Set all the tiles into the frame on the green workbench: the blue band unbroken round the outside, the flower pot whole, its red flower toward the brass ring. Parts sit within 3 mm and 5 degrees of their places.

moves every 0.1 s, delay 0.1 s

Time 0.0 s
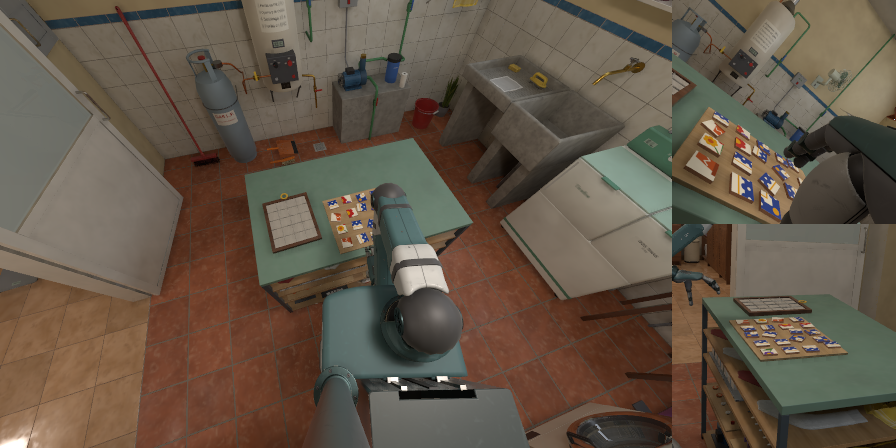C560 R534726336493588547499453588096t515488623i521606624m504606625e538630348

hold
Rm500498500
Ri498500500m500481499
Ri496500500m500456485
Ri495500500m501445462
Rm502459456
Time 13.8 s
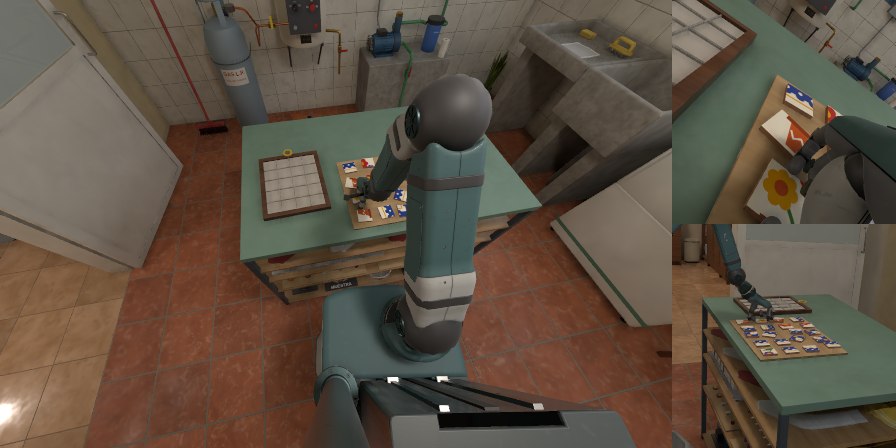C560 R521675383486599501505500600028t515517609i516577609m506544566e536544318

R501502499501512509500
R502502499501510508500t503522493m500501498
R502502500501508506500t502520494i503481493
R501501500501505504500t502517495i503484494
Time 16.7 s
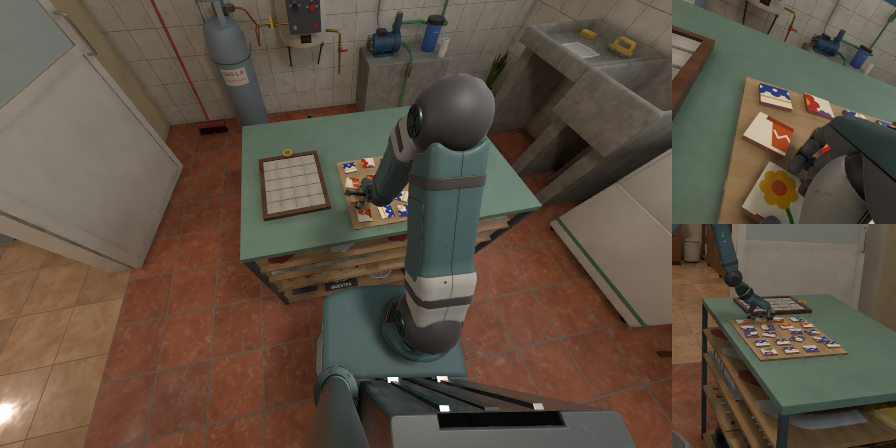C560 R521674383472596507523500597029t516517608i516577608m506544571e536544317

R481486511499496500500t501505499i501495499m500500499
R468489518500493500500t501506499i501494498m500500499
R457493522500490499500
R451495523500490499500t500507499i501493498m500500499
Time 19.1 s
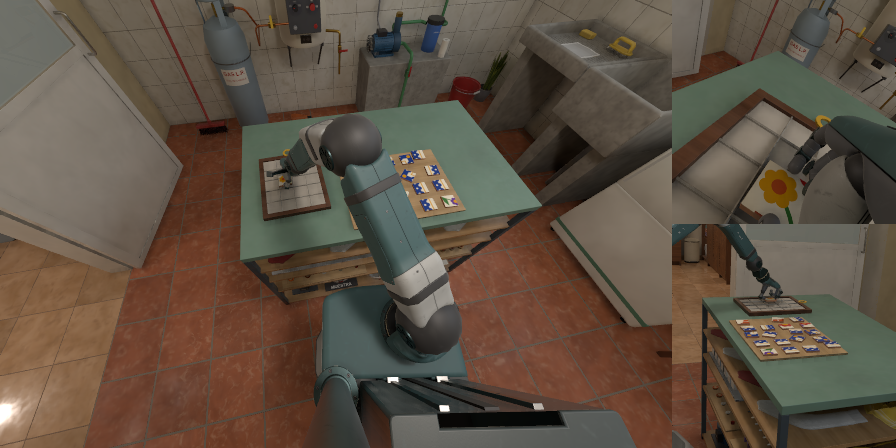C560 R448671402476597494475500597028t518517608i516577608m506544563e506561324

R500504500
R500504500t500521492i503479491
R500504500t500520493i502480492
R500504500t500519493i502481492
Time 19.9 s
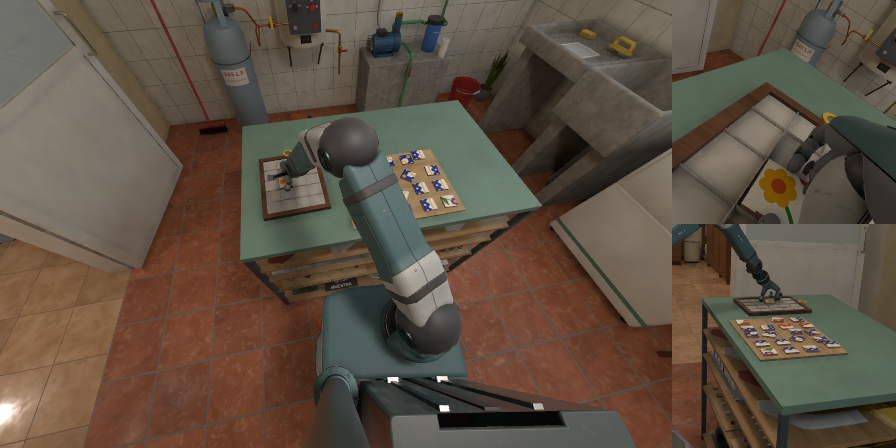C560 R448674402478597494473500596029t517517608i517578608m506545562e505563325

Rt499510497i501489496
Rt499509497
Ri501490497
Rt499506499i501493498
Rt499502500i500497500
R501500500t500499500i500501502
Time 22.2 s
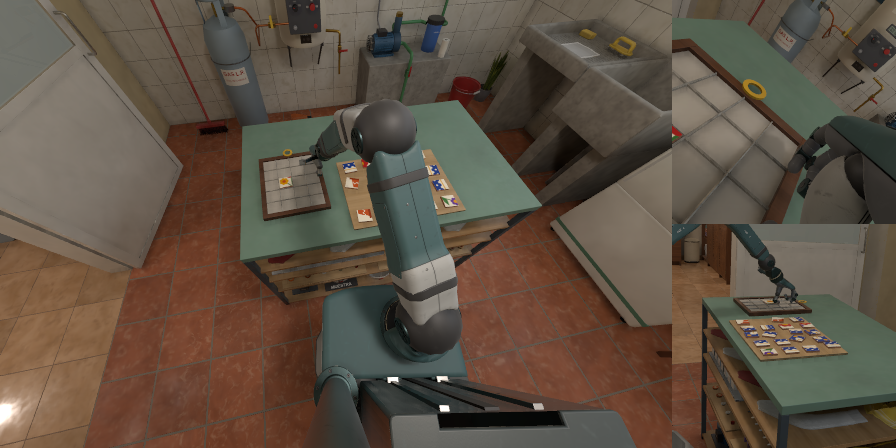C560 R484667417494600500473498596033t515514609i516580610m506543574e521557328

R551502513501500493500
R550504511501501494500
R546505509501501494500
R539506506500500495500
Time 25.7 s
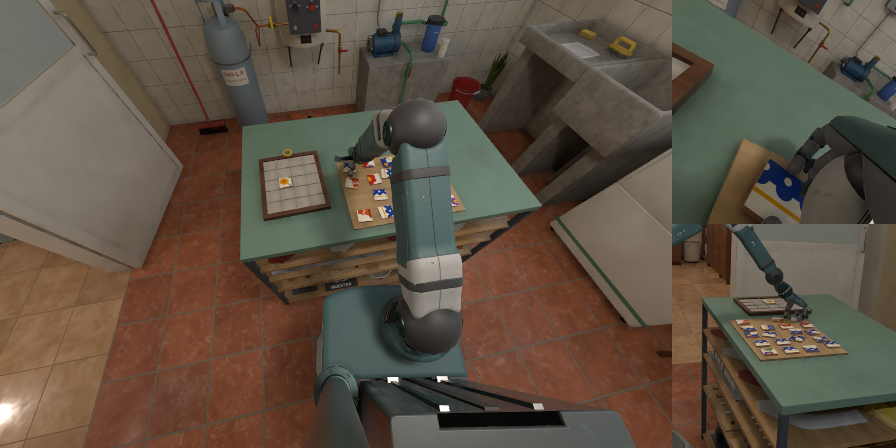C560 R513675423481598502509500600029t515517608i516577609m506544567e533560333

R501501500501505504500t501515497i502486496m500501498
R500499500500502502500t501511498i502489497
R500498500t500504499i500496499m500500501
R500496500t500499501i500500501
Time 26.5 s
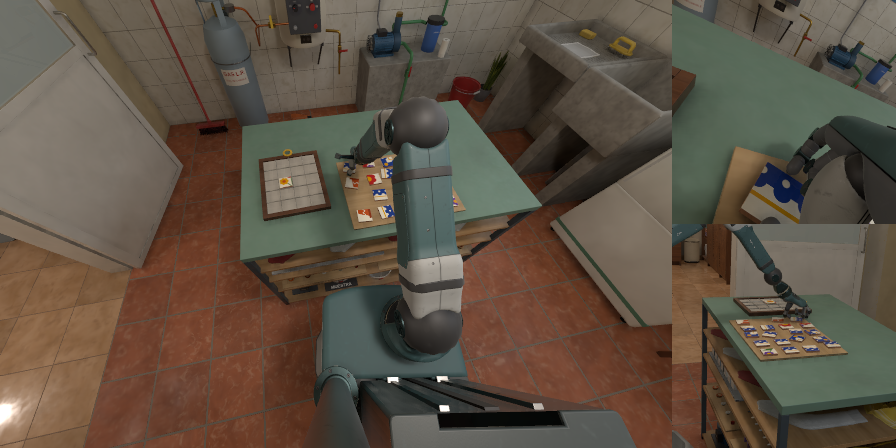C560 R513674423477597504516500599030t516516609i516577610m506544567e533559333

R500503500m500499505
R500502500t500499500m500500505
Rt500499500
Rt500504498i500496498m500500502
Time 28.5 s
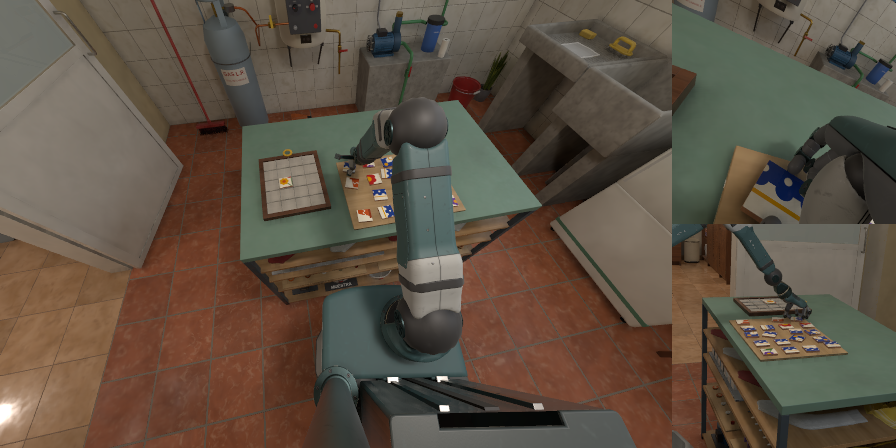C560 R513674423477597504516500599029t516517608i516577608m506543568e533559333

R487486504500498500500t501512497i502489496m500501499
R474488507500495500500
R461491510500493500500t501513497i502488496
R453494511500492500500
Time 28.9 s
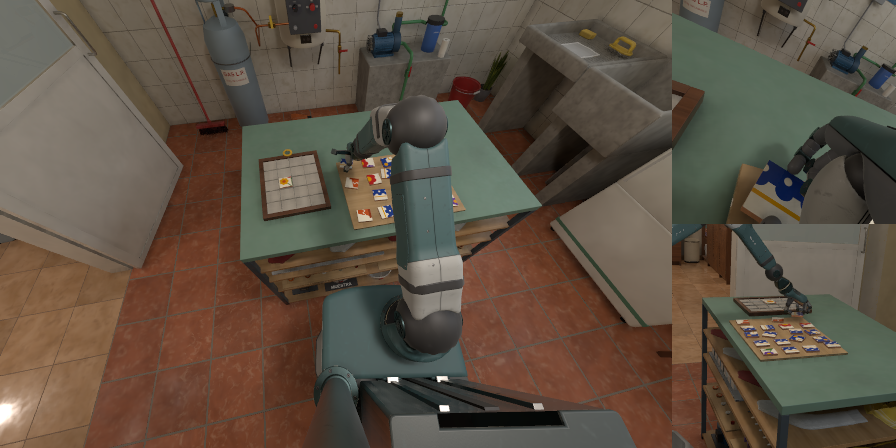C560 R506669425477597503512500599029t516517608i516577608m506544567e529559332

R448496511500491500500t501514497i502486496m500500499
R446497509500491500500t501515496
R446498507500491500500
R446499505500492500500t501516496i502485495m500500499
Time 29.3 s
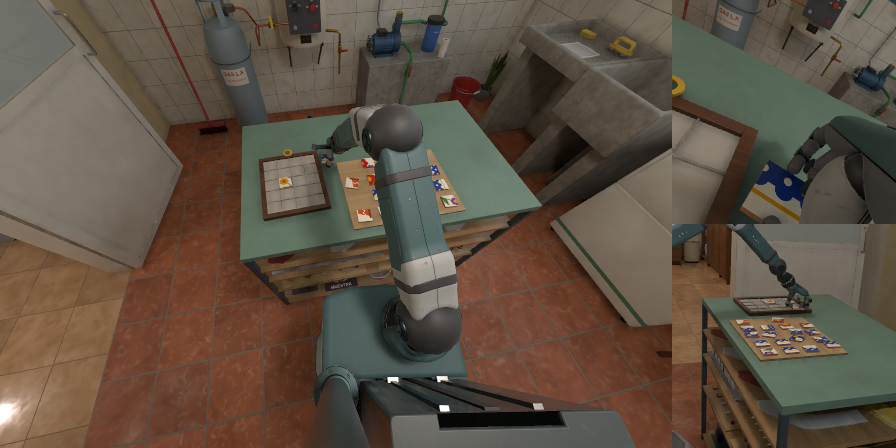C560 R485668429477597500499500600029t516517608i516577609m506544566e520565334

R445499503501492500500
R445500501501492500500t501517495i503483494m500500499
R446501500500492500500
R448503498500492500500t501519494i503482493m500500499
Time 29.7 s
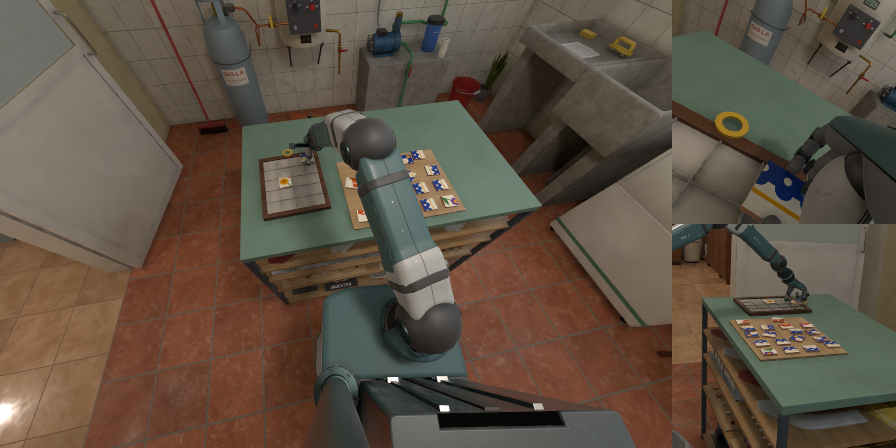C560 R465668430478597498489500599029t516517608i516577609m506544566e513570334

R454503497501493500500
R463504496501495500500
R473503497500496500500t501520493i502480492m500500499
R482504498
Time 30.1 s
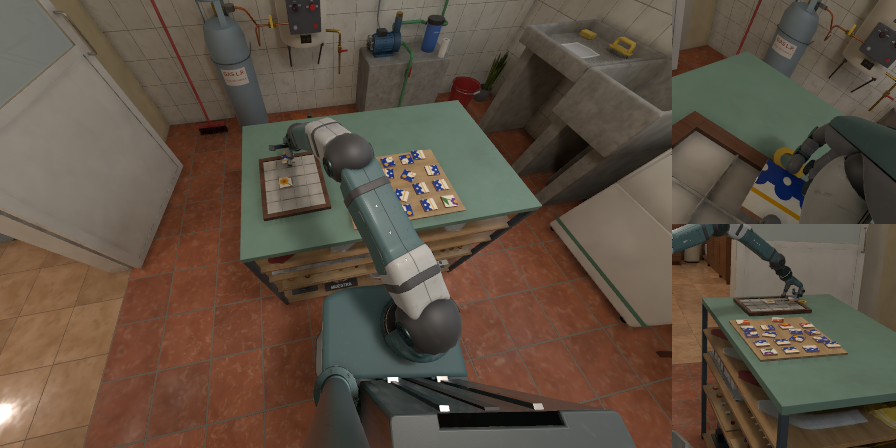C560 R445669429479598495478500598028t516517608i517577609m506544565e504580335

R491503499
Rt501522493i504479492
R499500499
hold
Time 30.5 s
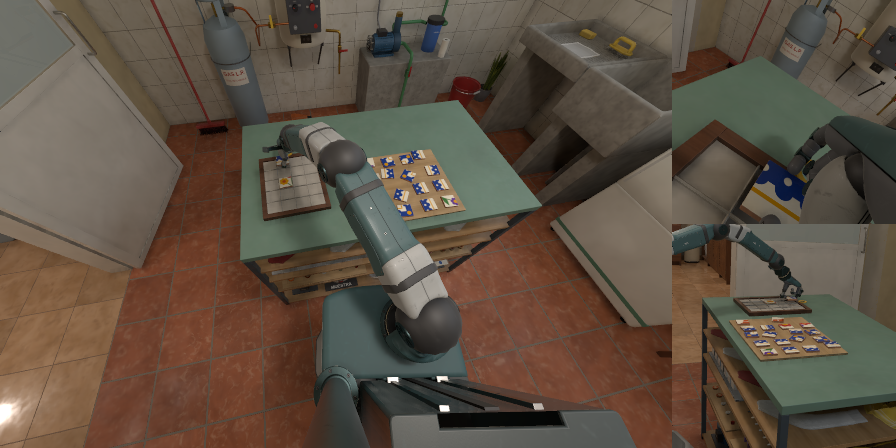C560 R442670429479598495477500597028t517517608i517577609m506544564e503582335

hold
R500503500501499499500t501523492i502478491m500501499
R499506501501498499500
R499508501
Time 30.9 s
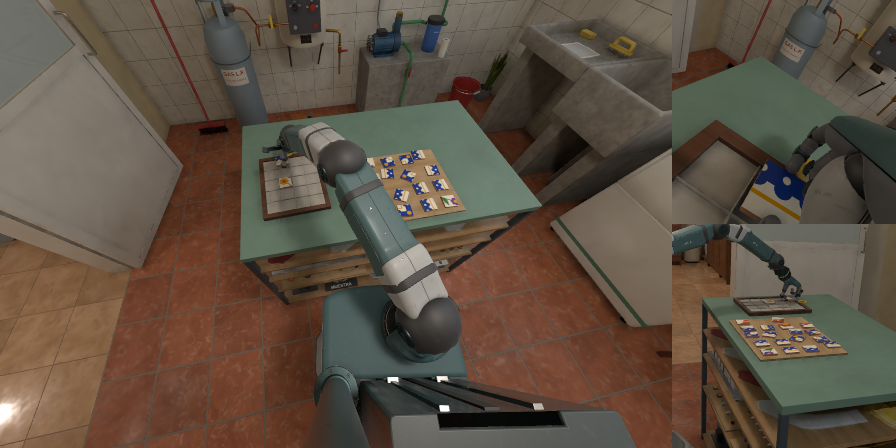C560 R441671429479598495476500597029t516517609i517577609m506545563e503583335

R499508500
R500506500
R500505500
hold
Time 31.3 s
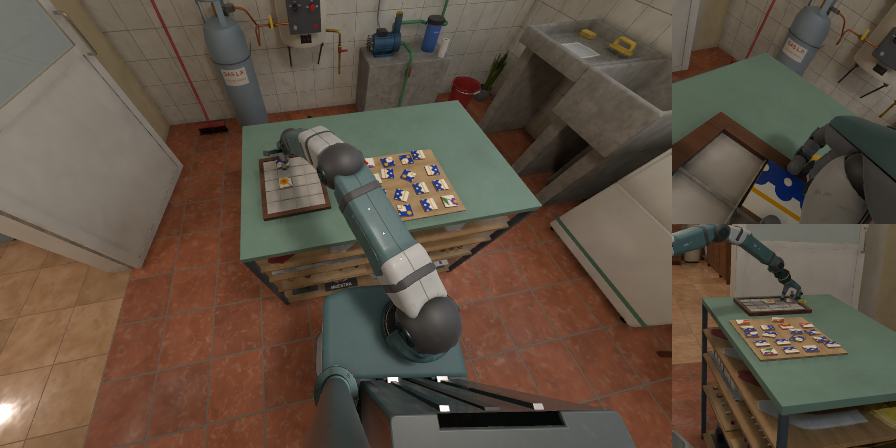C560 R441674429479598495475500597029t516517609i516577609m506545563e502585336

hold
hold
Rt501512497i502488497
Rt500501500i500499500
R501500500t500500499
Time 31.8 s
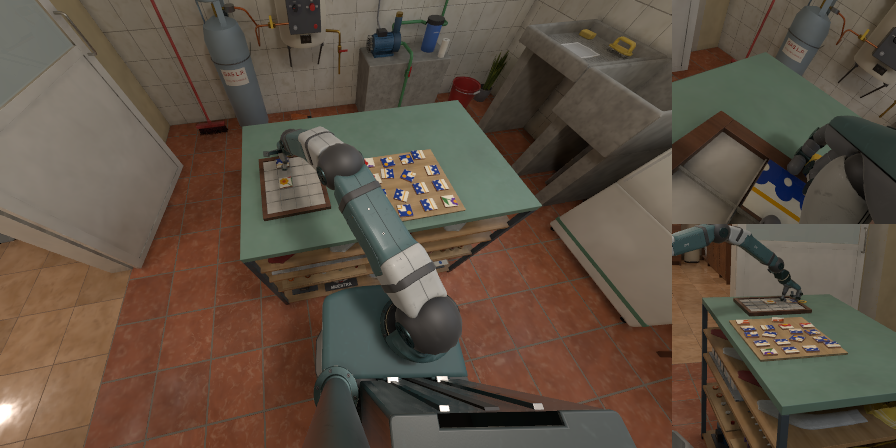C560 R441674429479598495475499597029t516517609i516577609m506545563e502585336

R500499500
R502494500t500501500
R506488499
R517484498500502500500
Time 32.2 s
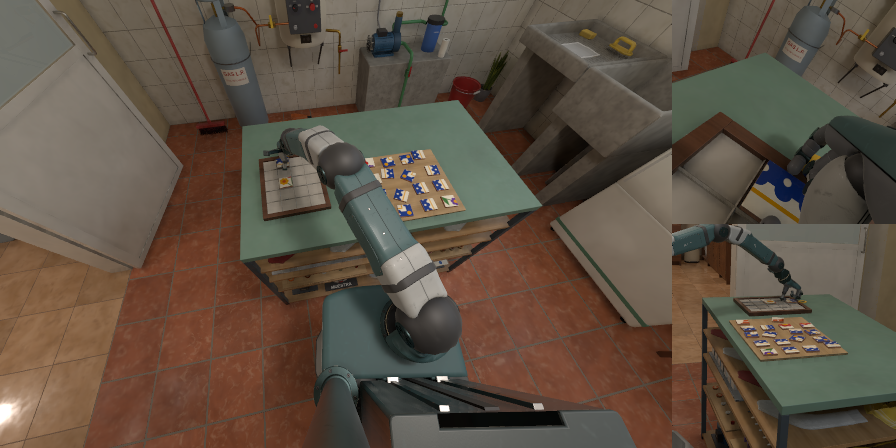C560 R442672429480598495475499597029t516517608i516577609m506545563e503583335

R533486495500504500500t500501499
R546489492499506500500t500499500i500502501m500499505
R553492490499507500500t499498500m500500506
R556495487500508500500t499497501i499503501m500500506
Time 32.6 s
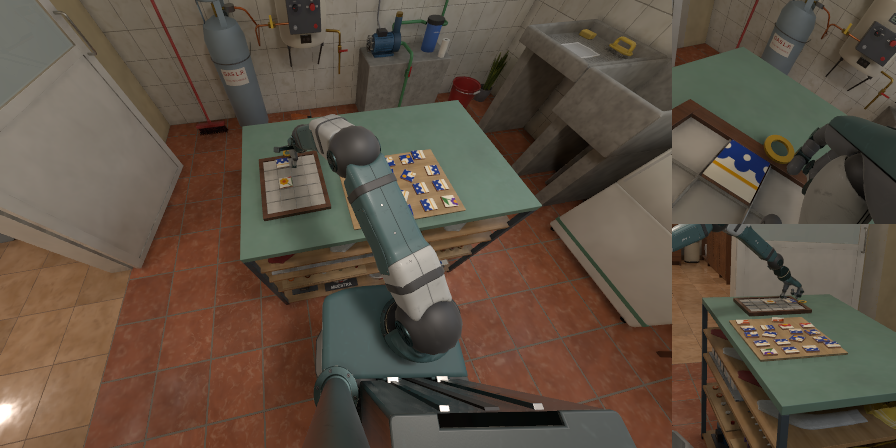C560 R456668426479598496482500598029t516517608i516577609m506545566e508573333

R556498485500508500500m500500506
R556499483499508500500i500501500m500499505
R556500482499508500500t500499500
R555501480500508500500m500499502
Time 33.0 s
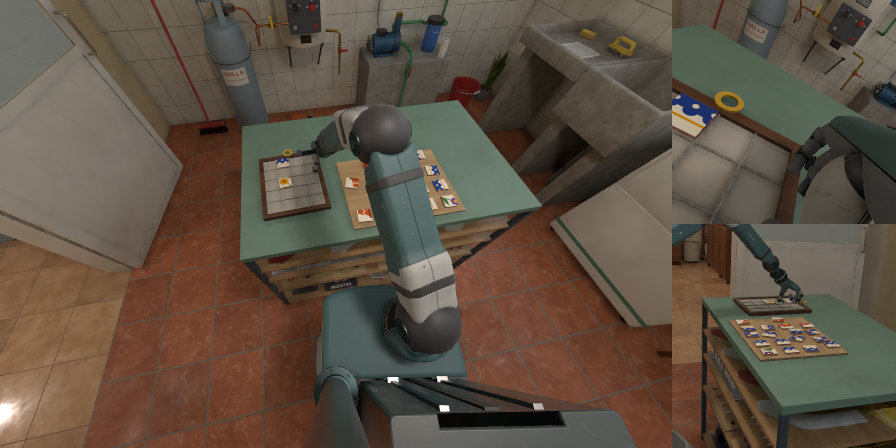C560 R482667419478598499495500600032t515515609i516579610m506544573e521558329

R554502478500509500500
R552503475499509500500
R550504474499509500500
R545506475500508500500
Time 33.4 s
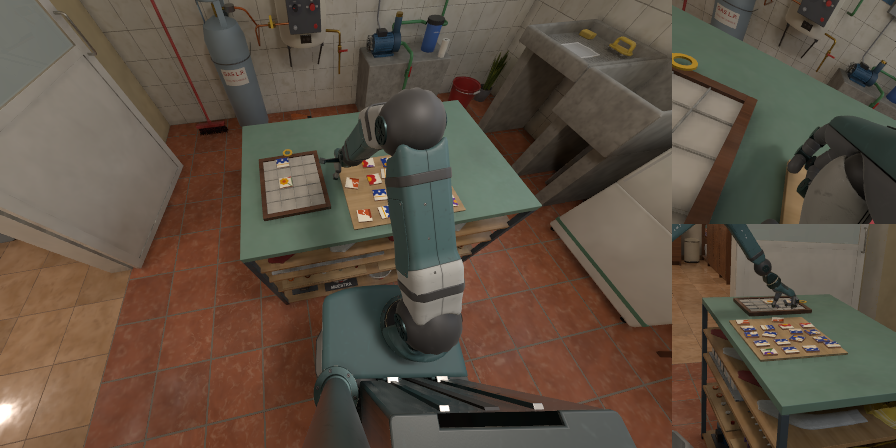C560 R503668409477597502507500600032t516514609i516579610m506543574e529550324

R537507479500506500500
R526508484499504500500
R516508490499503500500
R508505495
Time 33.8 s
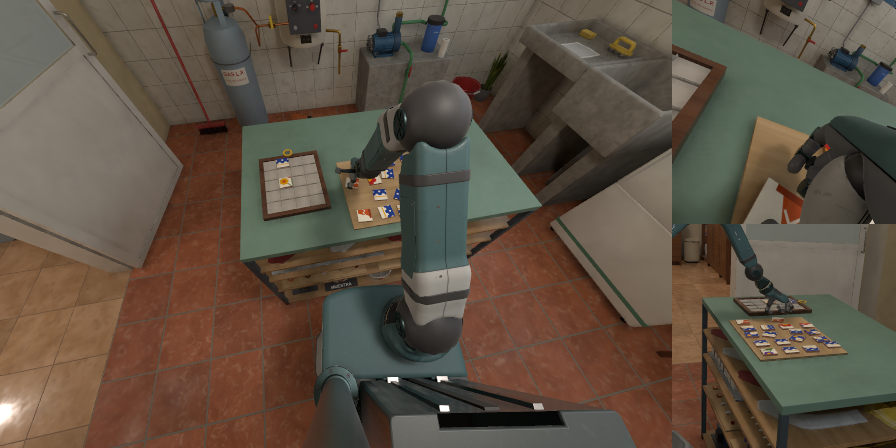C560 R514671402477597504514500599032t516514609i516579610m506543574e534548322

R504503498
hold
hold
hold
R501503501500500500500
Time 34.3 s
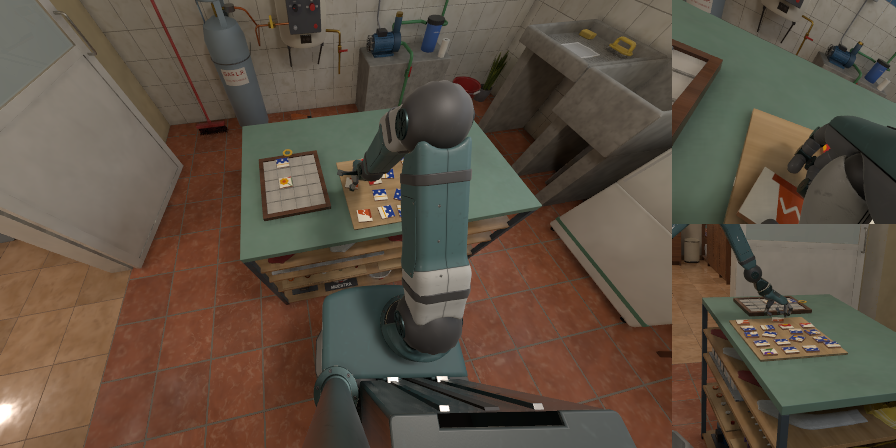C560 R515672402477597503515500599032t516514609i516579610m506543574e534548322

R501507501
R501509501
R500508500
R500505500
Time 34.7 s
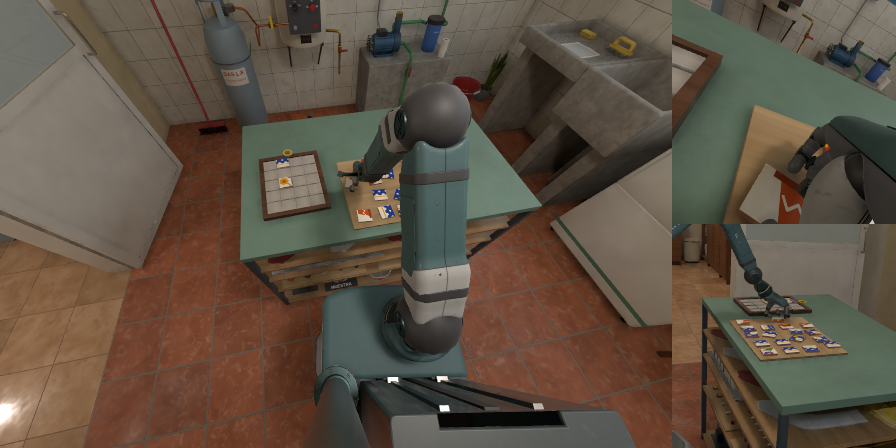C560 R515674402477597503515500599032t516514609i516579610m506543574e534550324

hold
hold
Rt501504498i501496498
Rt501505498
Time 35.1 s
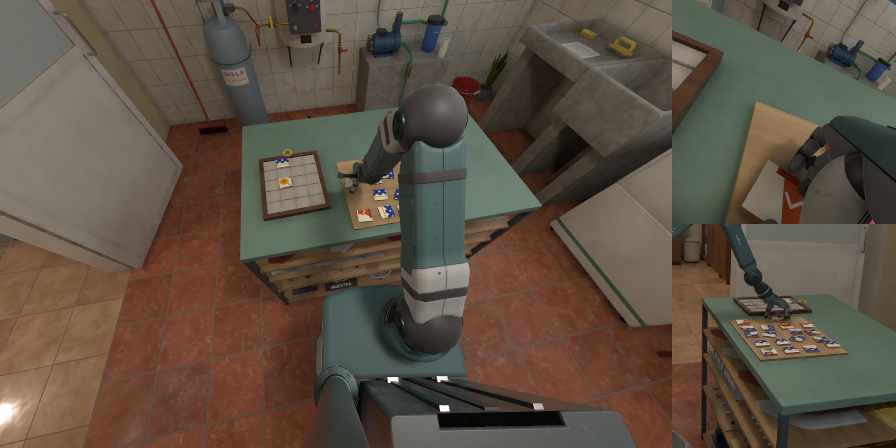C560 R515675402477597504515500599031t516515608i516579609m506543574e534550325

Ri500496498
Rt500502500i500498499
Rt500511498i501489497m500500497
Rt501520495i503481493
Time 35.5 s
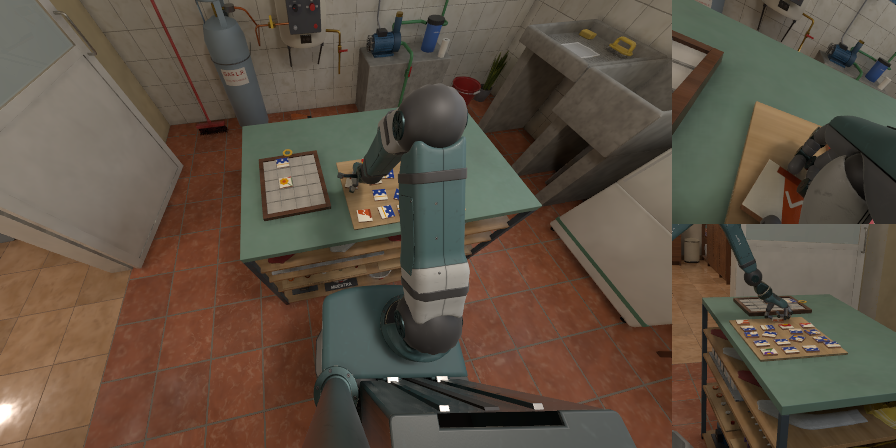C560 R515675402477597504515500599029t516517608i516577608m506543574e534550325

Rt502523493i504478491m500500497
Rt502524492i504478490m500500497
Rm500500497
Rm500500497
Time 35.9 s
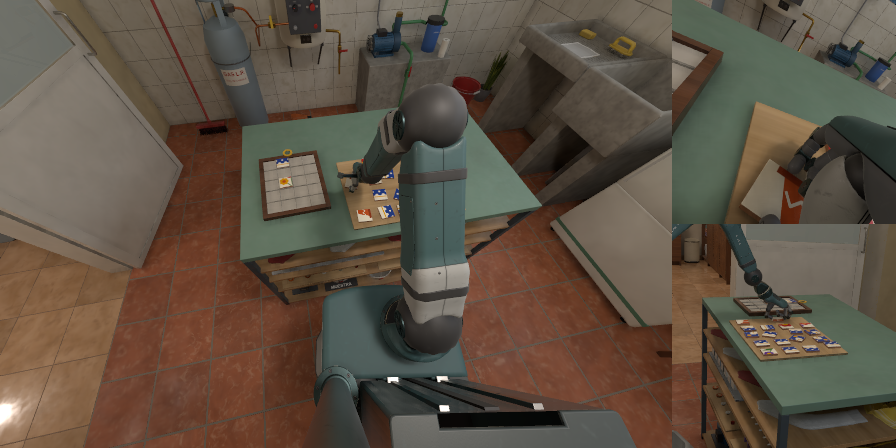C560 R515675402477597503515500599028t517517608i516577608m506543569e534550325

Rt500522492i503479491m500500497
Rt500520492i503481492m500500497
Rt500519493m500500497
R500500500i503482493m500500497
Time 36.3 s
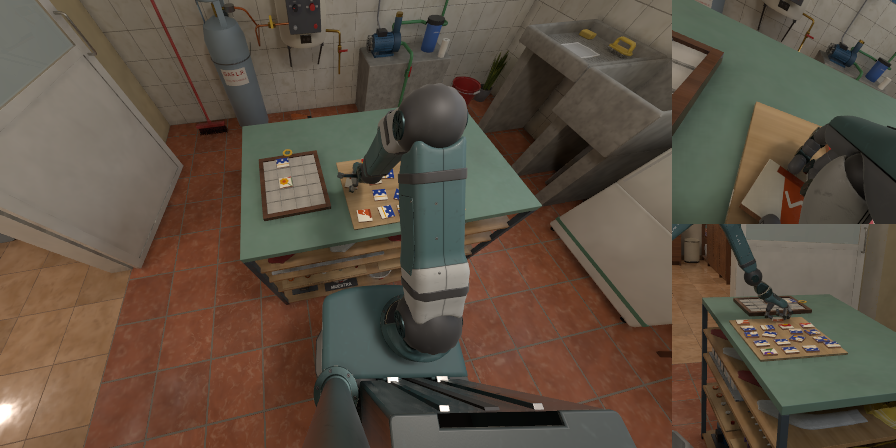C560 R515675402477597503515500599028t517517608i516577608m506543566e534550325

R500499500t500522492i504479491m500501498
Rt500523491i504478490m500501498
R501497500m500501499
R500495500
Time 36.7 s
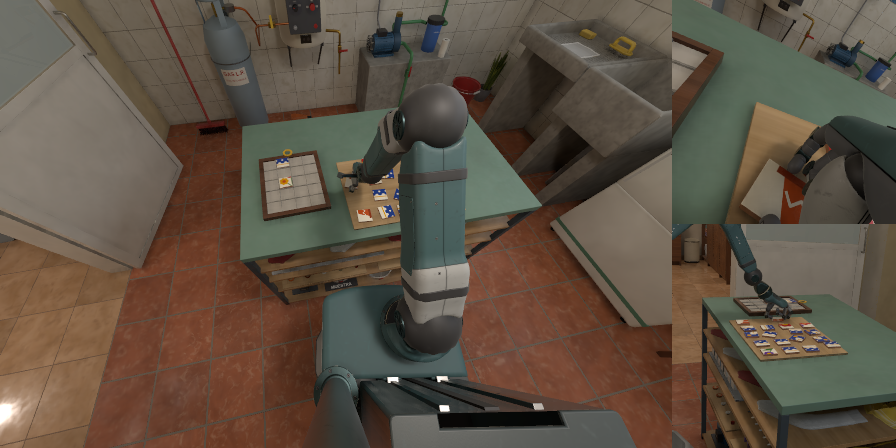C560 R515675402477597503515500599028t517517609i516577608m506545563e534550324

R498491500
R492487500500499500500
R478486500500496501500
R463488499500494501500
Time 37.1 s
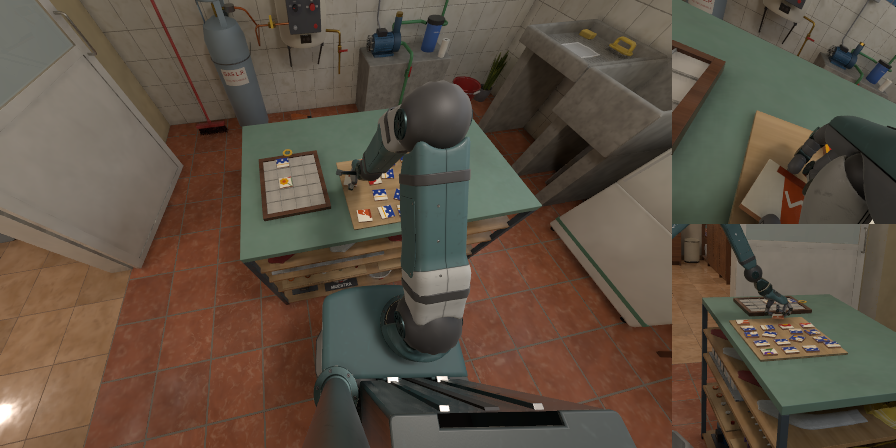C560 R511670402476597503513500599028t517517609i516577608m506545563e532548322

R451492498500491501500
R445495496500490501500
R443497493500490502500
R442498491500491502500
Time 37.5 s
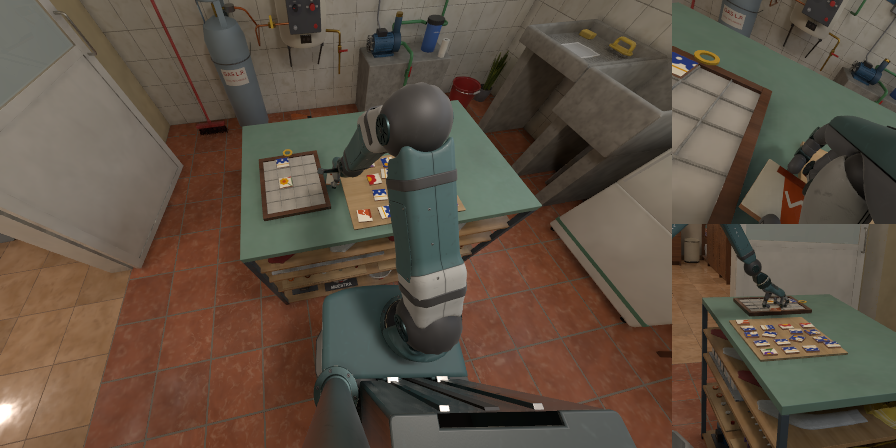C560 R493668401475597500501500600028t517517609i516577608m506545563e527548320

R443499488500491502500
R444500486500490502500
R445501483500490501500
R448502482500491502500
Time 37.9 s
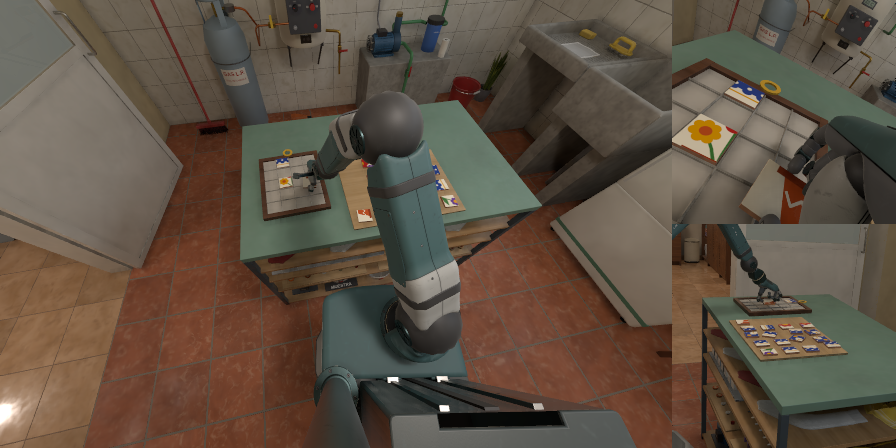C560 R467668395474596496486500599028t517517609i516577608m506545563e515550319

R456504483500493502500
R466504486500494501500
R477504490500496501500
R486504494500498501500
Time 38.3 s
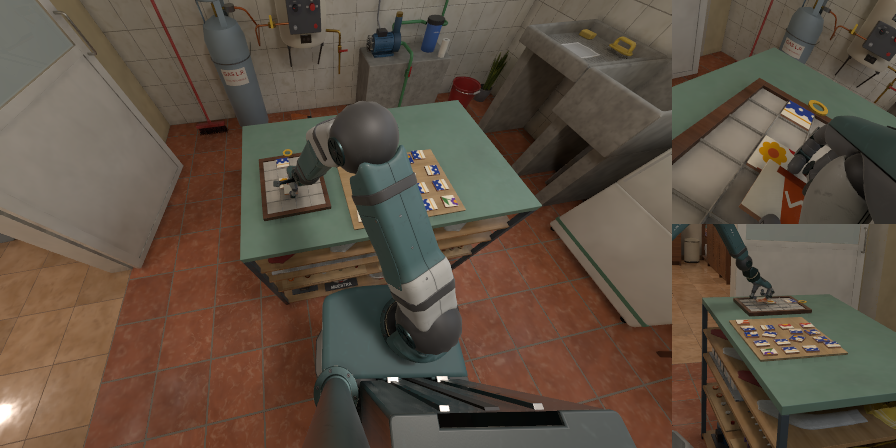C560 R454669389473596494478500597028t517517609i516577608m506545563e510552318

R493503497
hold
hold
hold
R499503500500498498500
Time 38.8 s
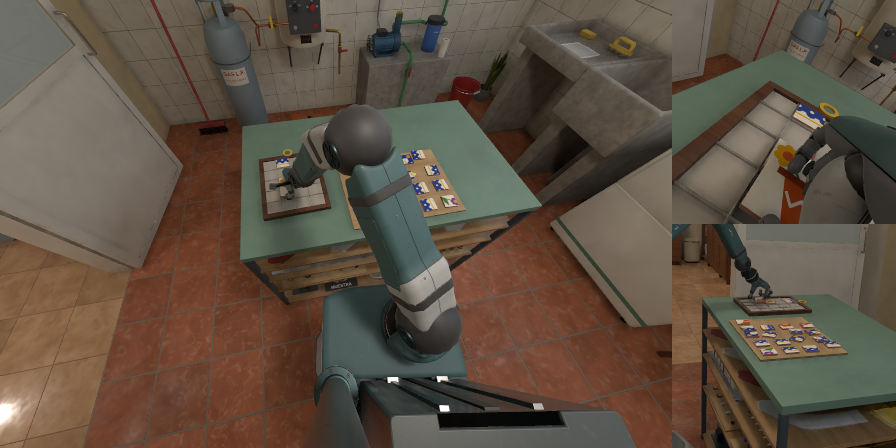C560 R451670388472596494477500597028t517517609i516577608m506545563e508553318

R499506500501496497500
R499508500
R500508500500499499500
R500506500
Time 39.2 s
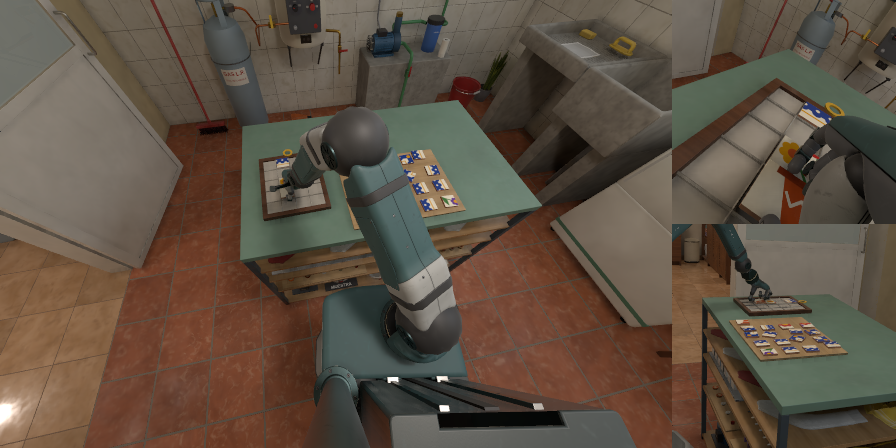C560 R451673388475597493473500596028t517517609i516577608m506545563e506555319

R500503500
hold
hold
R500500500t499523490i504478491
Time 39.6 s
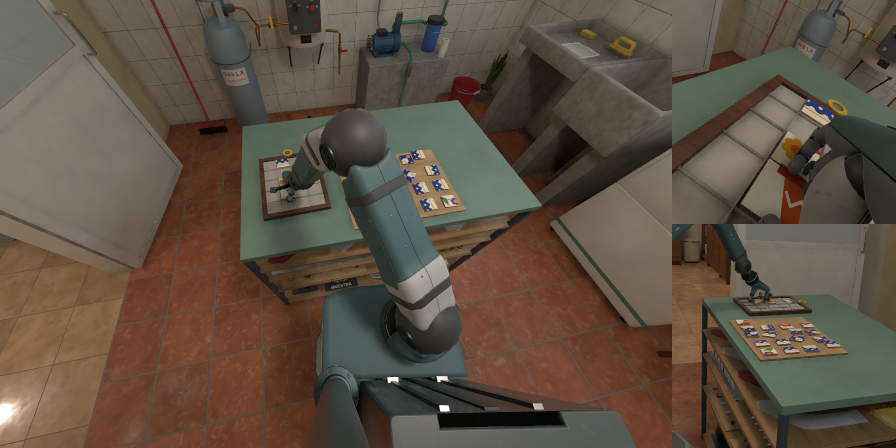C560 R451674388476597493473500596028t517517609i516577608m506545563e506556319

hold
hold
Rt499512496i501488496
Rt500499500i499500500
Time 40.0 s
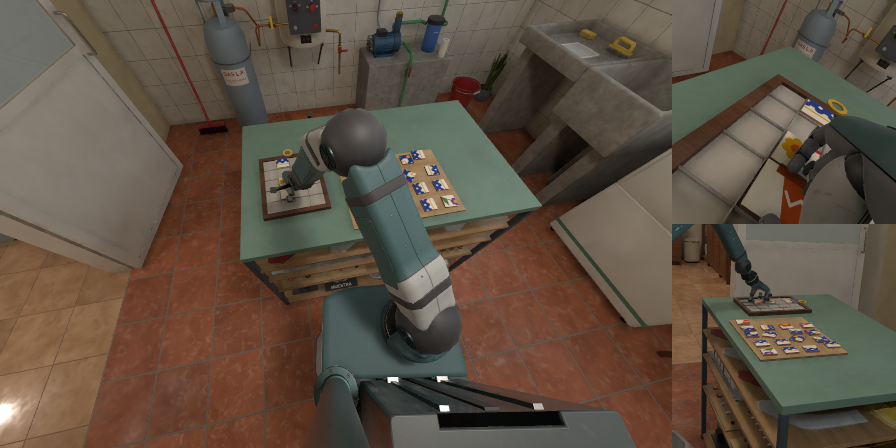C560 R451674388476597493473500596028t517518609i517578608m506545563e506556319

R500499500t500500499
R500498500
R502494500t500501500
R505489501
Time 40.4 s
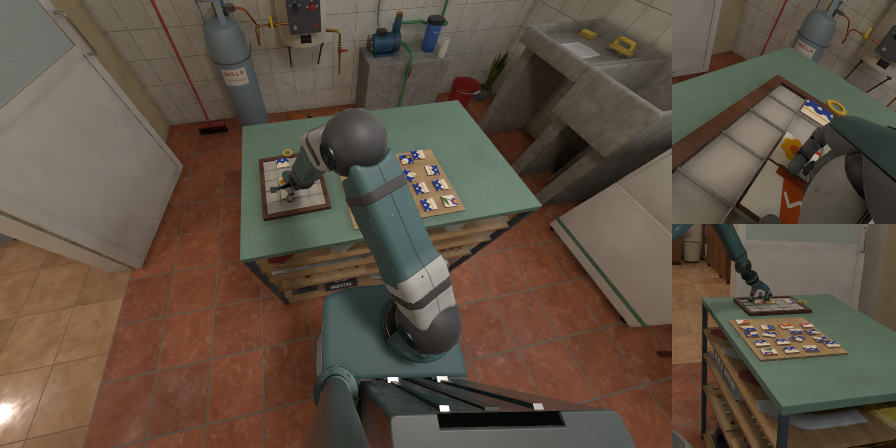C560 R451673388476597493473500596029t517517608i516578608m506545563e507555319

R514487504501500498500t500500499i500501501m500499503
R527489507501501497500t499498500m500499507
R539491510502502496500t499497500i500502501m500498507
R547493511502503496500t499497501m500500506
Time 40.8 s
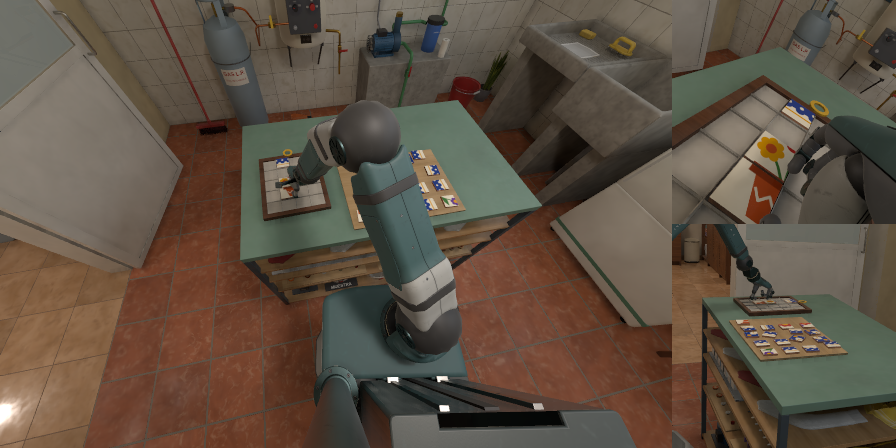C560 R461668391479598495475499597030t517516608i516579609m506543569e512551318

R551495511502503495500m500500505
R552497509502502494500
R553498507502502494500t499499500
R554498505502503494500
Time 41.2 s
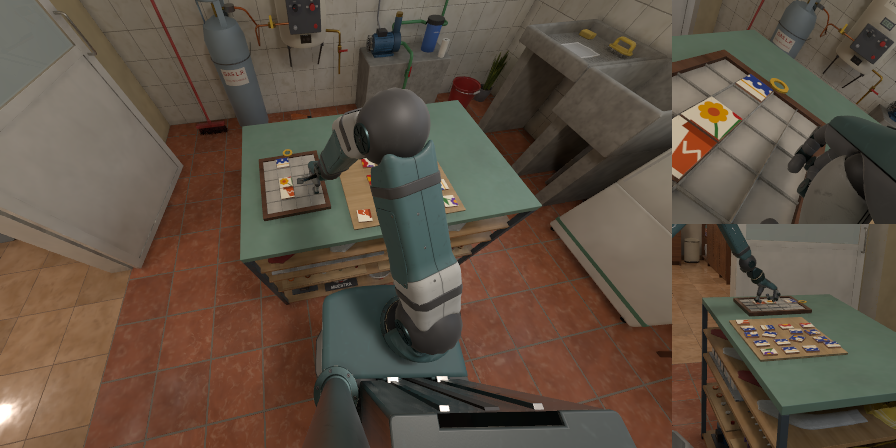C560 R482667395486599499478498597032t516514609i516580609m506543574e521547317

R554499503501503494500
R554500501501502494500
R554500499501502494500
R554501496501502494500
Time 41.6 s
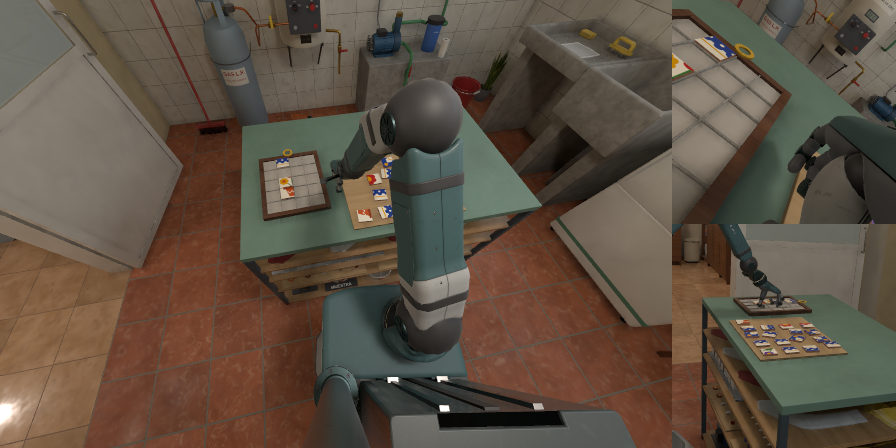C560 R501667395493600501481497598032t515514609i516580609m506543574e527545317

R554502494500503494500
R554503492500503493500
R552503490500502493500
R550504488500502494500
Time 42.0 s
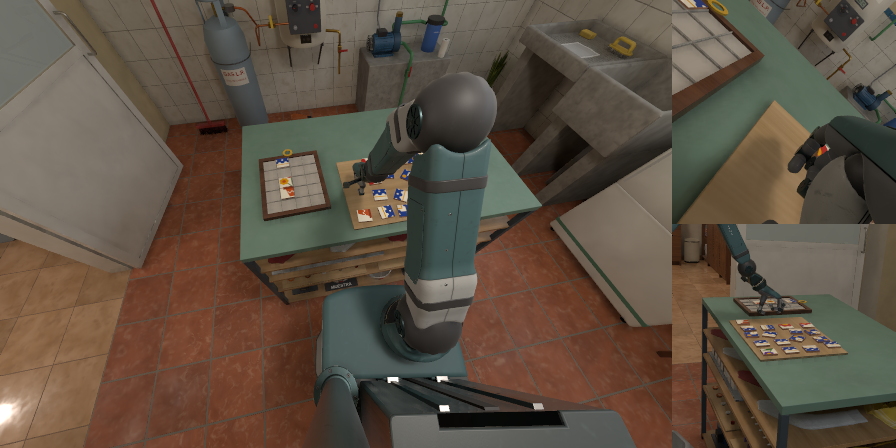C560 R526668392503600502485498599032t515514609i516580609m506543574e537542315

R544506488499502495500
R536506490499502495500
R526506492
R516506494500501498500
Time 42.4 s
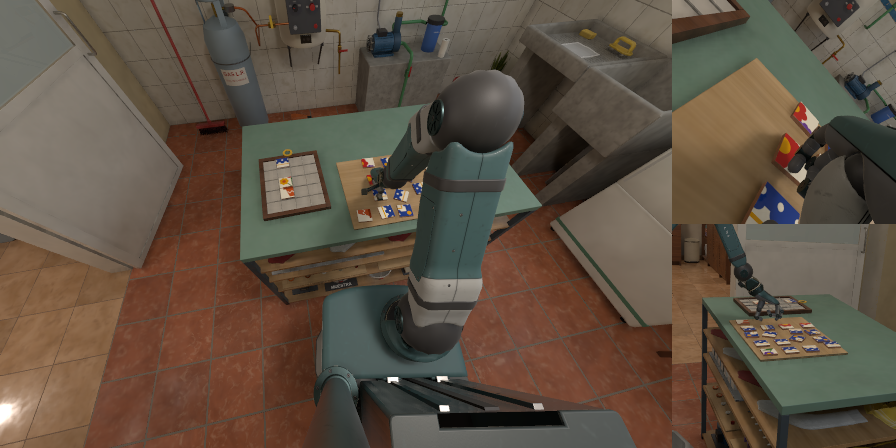C560 R540670388509600501487500599032t515514609i516580609m506543574e543541315

R509505497
hold
hold
hold
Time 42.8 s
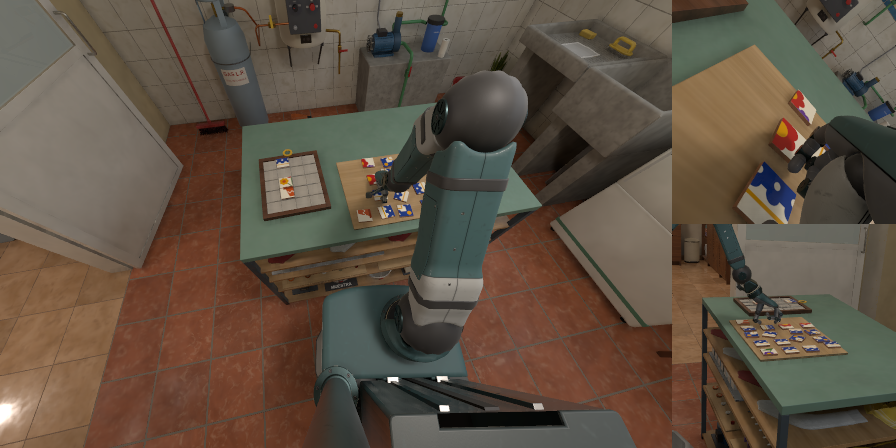C560 R543671387510599501488500599032t515514609i516580609m506543574e544542315

R501505500
R501509500
R501511500
R500508500
R500505500
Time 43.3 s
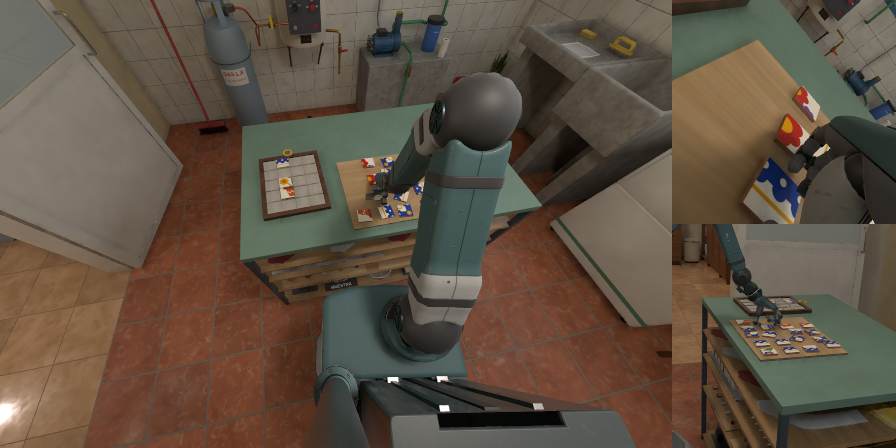C560 R543674387511599501488500599032t515514609i516580609m506543574e544543318

hold
hold
R500500500t501502499i500499500
Rt501506499i501494499m500500499
Rt501503498i501497498m500500501
